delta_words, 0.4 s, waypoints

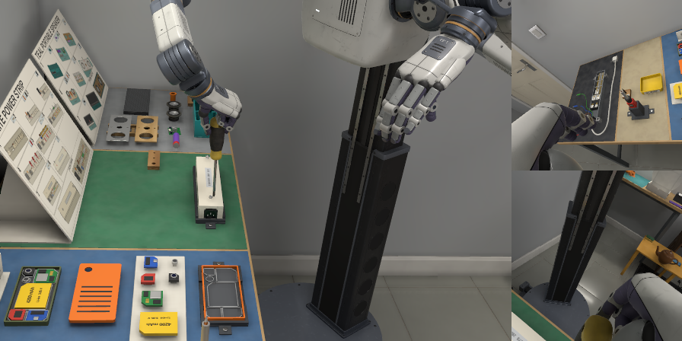R -26 608 1249, -7 97 25, 95 -1 32, 15, tips 14 26 124, 15 67 125, 6 45 63, -10 43 56, -22 41 51. L 272 380 865, 0 100 0, 78 0 62, 96, tips 15 12 123, 21 -106 124, 4 -106 125, -13 -107 122, -28 -104 102. Base. Camera 846, 5 49 87, 100 -10 0

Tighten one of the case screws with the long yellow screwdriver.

R left 5 down 1 away 8 cw 1 close 13t502525492i504476492m500500501r500499501l501500501 L right 0 B500501500
